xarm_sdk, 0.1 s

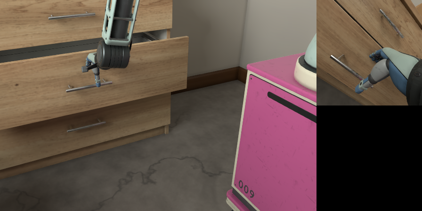R 684 -666 135, 1 -44 -90, 2 -90 44, 81, tips 13 -11 103, 18 89 104, 4 89 105, -10 90 102, -24 88 86. Camera 935 338 548, -40 -79 -47, -89 45 0
arm.set_servo_cartesian([683.8, -666.5, 135.3, 153.7, -0.1, 1.6])
arm.set_gripper_position(850)
arm.move_thumb(12.7, -10.6, 103.2)
arm.move_index(17.9, 89.1, 103.7)
arm.move_middle(3.6, 88.7, 105.3)
arm.move_ring(-10.1, 89.7, 102.4)
arm.move_little(-23.7, 87.9, 85.7)

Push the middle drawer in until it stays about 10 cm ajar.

arm.set_servo_cartesian([683.2, -695.3, 135.5, 153.1, -0.3, 2.1])
arm.move_thumb(12.5, -10.3, 103.3)
arm.move_index(18.6, 98.3, 99.8)
arm.move_middle(3.6, 102.7, 101.3)
arm.move_ring(-10.4, 98.2, 99.5)
